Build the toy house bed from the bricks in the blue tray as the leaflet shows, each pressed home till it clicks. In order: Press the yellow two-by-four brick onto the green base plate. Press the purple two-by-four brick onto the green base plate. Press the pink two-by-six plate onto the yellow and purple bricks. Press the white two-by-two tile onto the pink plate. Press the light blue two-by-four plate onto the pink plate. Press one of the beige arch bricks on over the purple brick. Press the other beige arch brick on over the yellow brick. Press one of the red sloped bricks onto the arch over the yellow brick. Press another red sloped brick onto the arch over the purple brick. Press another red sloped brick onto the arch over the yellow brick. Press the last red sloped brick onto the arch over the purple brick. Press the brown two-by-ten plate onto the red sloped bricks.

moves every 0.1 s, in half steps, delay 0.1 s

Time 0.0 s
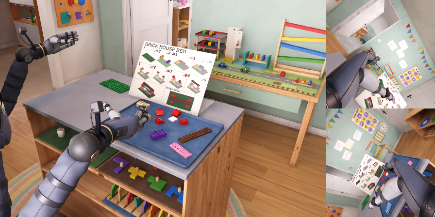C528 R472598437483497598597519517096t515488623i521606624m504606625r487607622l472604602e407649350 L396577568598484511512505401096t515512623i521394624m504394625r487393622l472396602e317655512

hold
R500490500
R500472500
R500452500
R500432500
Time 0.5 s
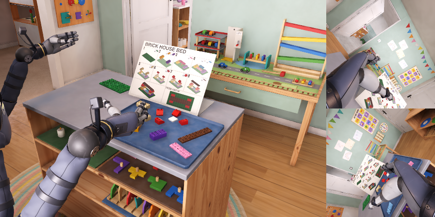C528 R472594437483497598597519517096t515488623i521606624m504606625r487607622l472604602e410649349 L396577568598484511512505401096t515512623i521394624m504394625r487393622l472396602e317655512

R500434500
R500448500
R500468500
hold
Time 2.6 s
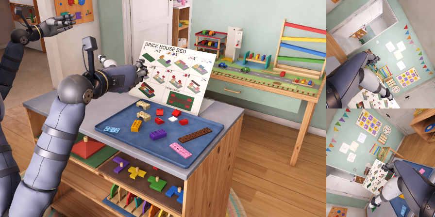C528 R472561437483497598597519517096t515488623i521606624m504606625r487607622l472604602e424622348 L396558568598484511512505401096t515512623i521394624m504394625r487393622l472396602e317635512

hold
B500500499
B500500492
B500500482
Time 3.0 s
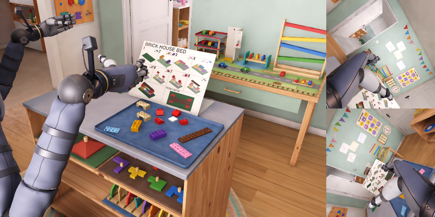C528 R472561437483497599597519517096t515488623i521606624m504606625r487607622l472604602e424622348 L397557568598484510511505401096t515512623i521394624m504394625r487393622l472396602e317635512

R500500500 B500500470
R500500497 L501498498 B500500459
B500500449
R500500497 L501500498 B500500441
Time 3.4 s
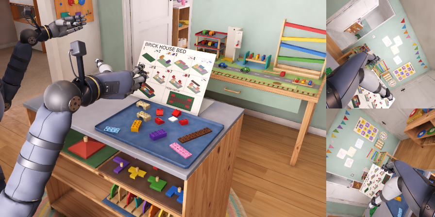C528 R472561424493497600598519507096t515488623i521606624m504606625r487607622l472604602e417622342 L411557562599484500501505400096t515512623i521394624m504394625r487393622l472396602e325635514

L501500498 B500500434
L501500498 B500500429
B500500425
B500500423
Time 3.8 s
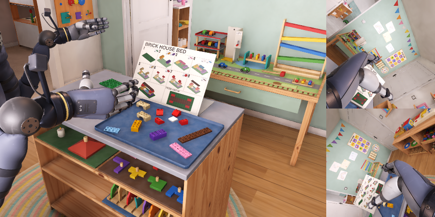C528 R469561398514497599597519487096t515488623i521606624m504606625r487607622l472604602e399622330 L437558545597484480481505402096t515512623i521394624m504394625r487393622l472396602e343635517

L500498500 B500500423
B500500425
L500500500 B500500427
B500500432
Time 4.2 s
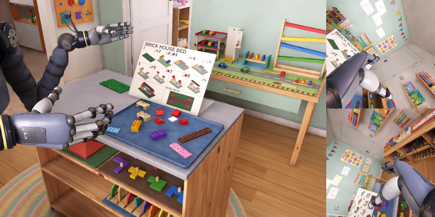C528 R457561367539497592591519462096t515488623i521606624m504606625r487607622l472604602e369622318 L465557518588484456456505410096t515512623i521394624m504394625r487393622l472396602e369635514

B500500439
L499500502 B500500447
B500500456
B500500466
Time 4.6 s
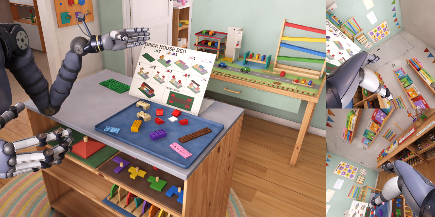C528 R447561351552497585584519449096t515488623i521606624m504606625r487607622l472604602e354622316 L477557498580484443443505418096t515512623i521394624m504394625r487393622l472396602e380635510

L499500502 B500500477
R502500501 B500500488
R503500503 L499500504 B504500497
B515500501
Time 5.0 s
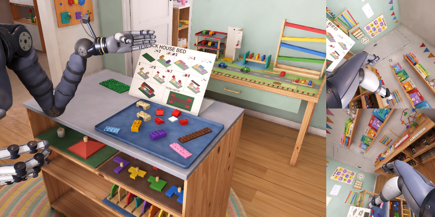C528 R442561345558497582581519444096t515488623i521606624m504606625r487607622l472604602e346622316 L481557490577484438438505422096t515512623i521394624m504394625r487393622l472396602e386635507

R504500501 B529500501
B542500500
B551500500
B557500500
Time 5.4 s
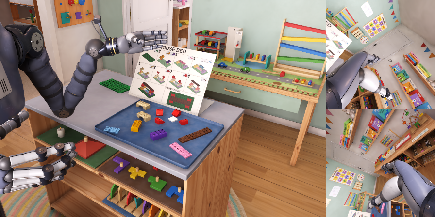C528 R456560342558497582581519444096t515488623i521606624m504606625r487607622l472604602e357622314 L495557488577484438438505422096t515512623i521394624m504394625r487393622l472396602e397635505

B558500500
B556500500
B549500500
B539500500
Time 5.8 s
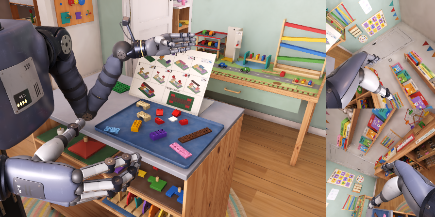C528 R481561337557497582581519444096t515488623i521606624m504606625r487607622l472604602e382622309 L520558483577484438438505422096t515512623i521394624m504394625r487393622l472396602e422635500

B526500500
B511500501
B502500506
B499500517
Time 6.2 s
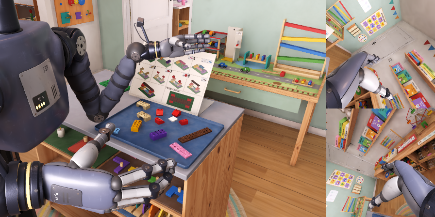C528 R491561336557497582581519444096t515488623i521606624m504606625r487607622l472604602e394622306 L529558481577484438438505421096t515512623i521394624m504394625r487393622l472396602e434635498

B499500531
R506502502 L503502503 B500500544
L502502504 B500500555
B500500563
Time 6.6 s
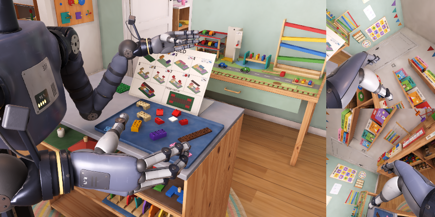C528 R498561346548497587586519453096t515488623i521606624m504606625r487607622l472604602e403622307 L521557495583484447447505415096t515512623i521394624m504394625r487393622l472396602e426635501

R497498503 B500500569
L499500502 B500500573
B500500575
B500500573
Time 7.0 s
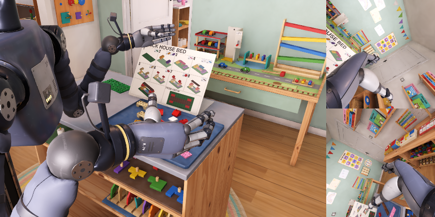C528 R511561371529497596594519472096t515488623i521606624m504606625r487607622l472604602e426622311 L501557521593484466466505406096t515512623i521394624m504394625r487393622l472396602e408635506

B500500570
B500500564
B500500556
B500500545
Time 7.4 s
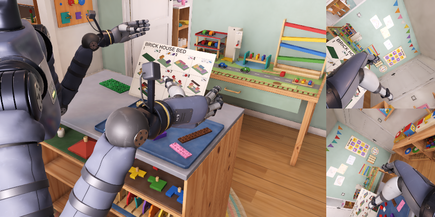C528 R518561396508497600598519492096t515488623i521606624m504606625r487607622l472604602e448622320 L477558541598484486486505401096t515512623i521394624m504394625r487393622l472396602e389635507

R500500497 L501498498 B500500533
B500500520
R500500497 L501498496
R501500496 L503500497
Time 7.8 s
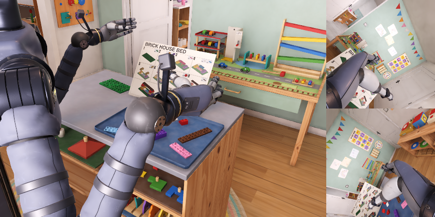C528 R519561407499497600598519501096t515488623i521606624m504606625r487607622l472604602e458622327 L466557548598484494495505400096t515512623i521394624m504394625r487393622l472396602e379635506

hold
hold
R499500502
hold
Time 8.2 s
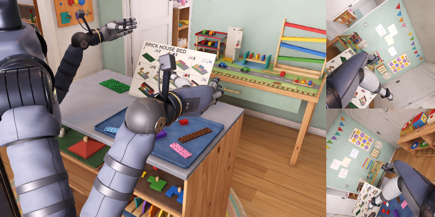C528 R519561406500497600598519501096t515488623i521606624m504606625r487607622l472604602e457622327 L467557548598484494495505400096t515512623i521394624m504394625r487393622l472396602e379635506

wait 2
Lm500502500
Li498500500m500519499r500511501l500502501
Li496500500m500544485r500542494l502524507
Li495500500m502555462r502563467l506554496
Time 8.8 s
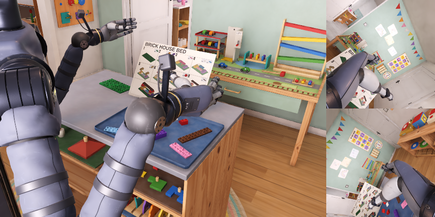C528 R519561406500497600598519501096t515488623i521606624m504606625r487607622l472604602e457622327 L467557548598484494495505400096t515512623i521394624m504399625r487396622l472396603e380635506

Lm502541456r503551448l507561468
Li498500500m502518469l505539455
Ll501511465
Lm500501494l500499484
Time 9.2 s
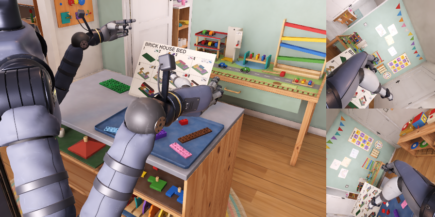C528 R519561406500497600598519501096t515488623i521606624m504606625r487607622l472604602e457622327 L467557548598484494495505400071t515512623i516396624m506456582r490460575l479462577e380635506

Lm500500495r500500495l500499494
Ll501500497
L503502497503502503500
L508504494506502505500e499498504
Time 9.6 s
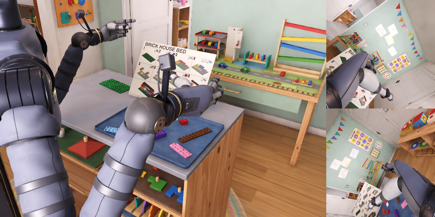C528 R519561406500497600598519501096t515488623i521606624m504606625r487607622l472604602e457622327 L467557548598484494495505400072t515512623i516395624m506456575r490460567l479461561e380635506

L511504491509504508500e502498504
L516506487512506510500e502496507
L521510481517508514500e498496512
L524514478520510517500e497494513
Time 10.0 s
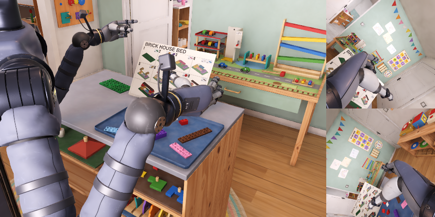C528 R519561406500497600598519501096t515488623i521606624m504606625r487607622l472604602e457622327 L470559545599491489490513401072t515512623i516394624m506456574r490460566l479461560e379634508

L525516474523512519500e496492515
L529518469529514522500e496492517
L530524465533516523500e496490520
L528528463535518524500e495490522
